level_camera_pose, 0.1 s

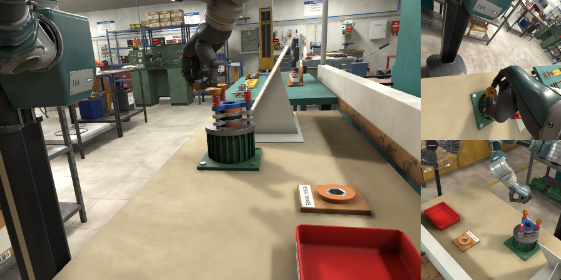R -24 76 631, 0 100 -2, -59 1 81, 12, tips 18 28 106, 18 65 107, 7 45 62, -10 43 56, -22 41 51. Base. Camera 264, -2 28 96, 100 7 0
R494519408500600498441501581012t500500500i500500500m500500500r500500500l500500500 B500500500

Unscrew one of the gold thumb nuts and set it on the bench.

R486524402499600500486500599000t500506497i501491496m500500501
